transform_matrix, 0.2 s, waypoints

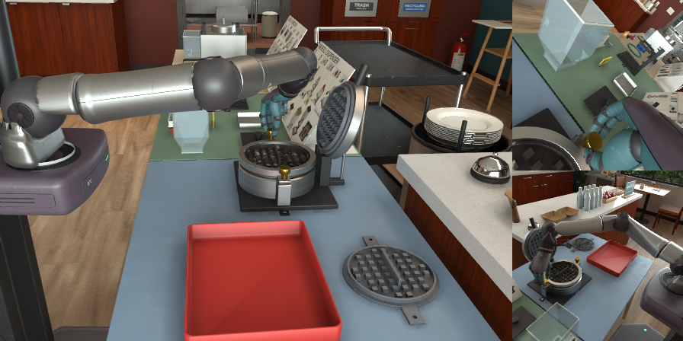R 538 360 114, 1 -1 -100, -43 90 -2, 20, tips 17 30 124, 24 65 125, 6 64 125, -10 43 56, -22 42 51. Base. Camera 468 -865 581, 2 90 -44, 100 -1 2
matrix: -0.904 -0.427 0.013 0.538 -0.427 0.904 -0.011 0.360 -0.007 -0.016 -1.000 0.114; gripper: 0.020; thumb: 0.017 0.030 0.124; index: 0.024 0.065 0.125; middle: 0.006 0.064 0.125; ring: -0.010 0.043 0.056; little: -0.022 0.042 0.051
base: 0.000 0.000 0.000

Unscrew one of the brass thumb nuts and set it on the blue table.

matrix: -0.537 -0.844 -0.002 0.538 -0.844 0.537 -0.002 0.362 0.003 0.001 -1.000 0.115; gripper: 0.005; thumb: 0.015 0.048 0.118; index: 0.023 0.057 0.122; middle: 0.006 0.056 0.122; little: -0.021 0.042 0.051
